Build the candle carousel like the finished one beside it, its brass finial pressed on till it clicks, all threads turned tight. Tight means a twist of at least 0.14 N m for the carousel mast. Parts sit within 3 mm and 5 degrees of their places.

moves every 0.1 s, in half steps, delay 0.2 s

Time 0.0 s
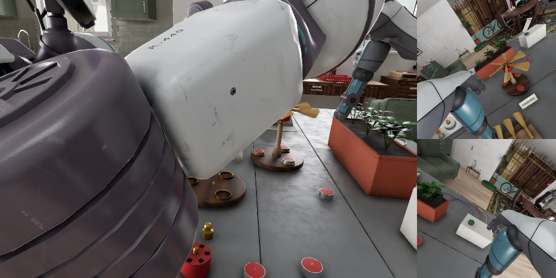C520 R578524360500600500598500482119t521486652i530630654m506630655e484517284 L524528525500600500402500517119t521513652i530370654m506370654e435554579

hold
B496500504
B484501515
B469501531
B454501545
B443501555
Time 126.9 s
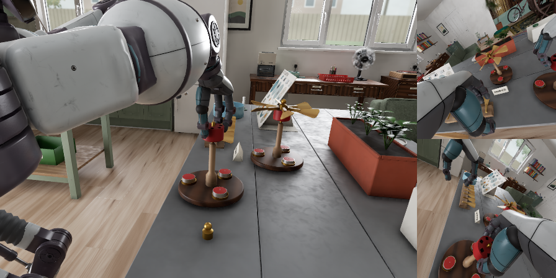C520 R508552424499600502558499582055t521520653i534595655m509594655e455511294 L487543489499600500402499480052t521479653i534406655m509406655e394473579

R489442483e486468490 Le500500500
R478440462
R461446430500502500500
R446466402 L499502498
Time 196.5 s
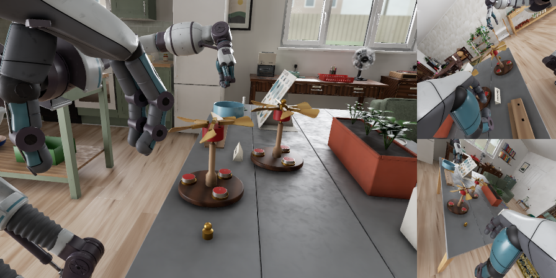C520 R473524318500600501579500561080t521508653i534608655m509608655e369517244 L522546538504600493478508597005t525460633i527423635m509446593e410507586

L504584609504514502500
L506586608504512502500
L506586608505512504500
L505586607503512505500
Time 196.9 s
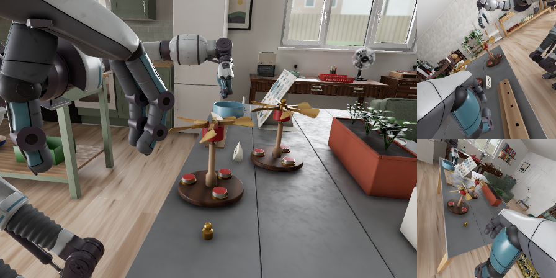C520 R473524318500600501579500561080t521508653i534608655m509608655e369517244 L523560558503600492486508599005t525460633i527423635m509446593e412512586

L506588604502512503500
L506590594504512502500
L505586578505510504500
L503558546
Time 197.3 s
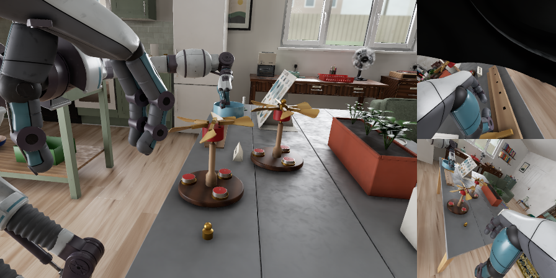C520 R474524318500600501579500561080t521508653i534608655m509608655e369517244 L523576580501600492494508600005t525460633i527423635m509446593e420527585

hold
hold
hold
hold
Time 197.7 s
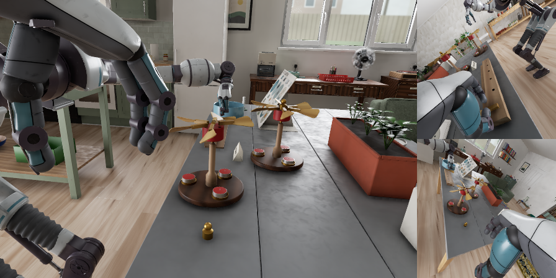C520 R474524318500600500579500561080t521508653i534608655m509608655e369517244 L524588592499600493498507600005t525460633i527423635m509446593e427538582

L502510499
L502518499
L502526499
L502526499
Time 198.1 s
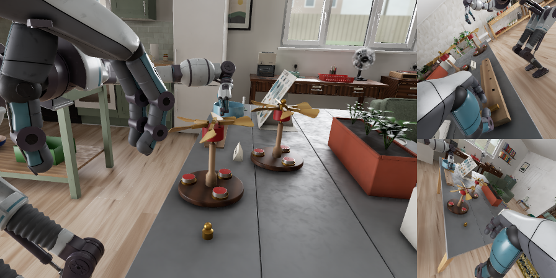C520 R474524318500600501579500561080t521508653i534608655m509608655e369517244 L524588591499600495498505600005t525460633i527423635m509446593e427538582

L500522500
L500516500
hold
hold
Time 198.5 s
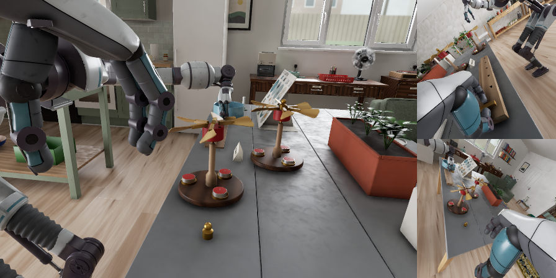C520 R474524318500600501579500561080t521508653i534608655m509608655e369517244 L524593591499600495498505600005t525460633i527423635m509446593e427540581

Lt500501501
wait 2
Lt500498501i500503500
Lt500496500i500505500
hold
Lt500497500i501505500
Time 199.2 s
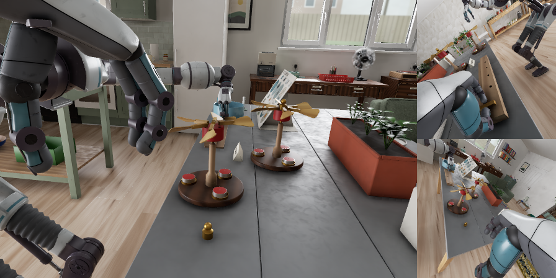C520 R473524318500600501579500561080t521508653i534608655m509608655e369517244 L524594591499600495498505600004t524459633i527424635m509446593e427540581

Lt500498501i501504501
Lt500501500i500501500
Lt500496498i500504498m500500497
Lt501492495i501507495m500501496
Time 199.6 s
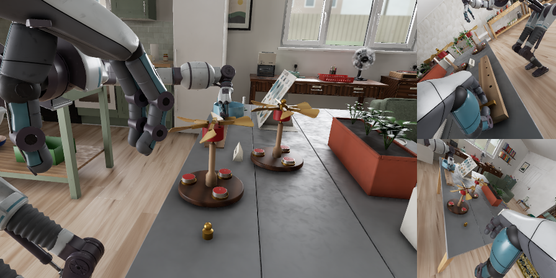C520 R473524318500600501579500561080t521508653i534608655m509608655e369517244 L524593591499600495498505600000t524456633i527429635m509446593e427540581

L500500500
L500490500t501491497i502509496m500500496
L500478500t501491497m500500496
L500466500m500500496
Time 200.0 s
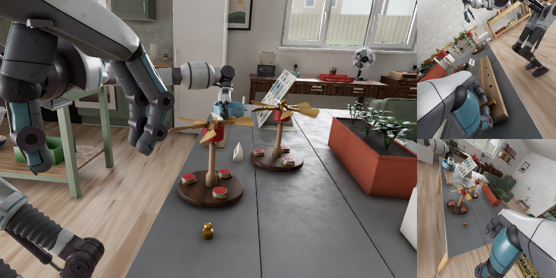C520 R473524318500600501579500561080t521508653i534608655m509608655e369517244 L524594591499600495498505600000t525455632i527430634m509446589e427540581

L498456487500502500500m500500496
L498442463500504500500
L498432435499506498500t501491496m500500496
L496426410499508498500
